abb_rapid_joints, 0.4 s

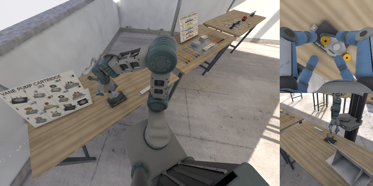R joints 26 -79 -1 123 9 45 127, 452 184 162, 23 11 -97, 16 -98 -8, 59, tips 0 -39 157, 40 0 157, 0 39 158, -39 0 157. Torso joints 578. Base. Camera 4 133 719, 51 -23 -83, -41 -91 0
MoveAbsJ [25.7,-79.0,-1.4,122.9,9.3,45.1,127.4], vmax, fine, tool0;
g_MoveTo 59.4;
Set_thumb [0.0,-39.1,157.1];
Set_index [39.8,0.0,157.4];
Set_middle [0.0,39.4,157.5];
Set_ring [-39.0,0.0,157.2];
Set_torso [578.4];
Set_base [0.0,0.0,0.0];

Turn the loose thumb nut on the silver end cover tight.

MoveAbsJ [26.1,-94.0,-15.9,136.6,24.3,32.8,131.2], vmax, fine, tool0;
Set_thumb [0.0,-39.6,157.0];
Set_index [40.2,0.0,157.6];
Set_middle [0.0,39.1,157.5];
Set_ring [-39.8,0.0,156.7];
Set_base [0.1,0.0,0.0];
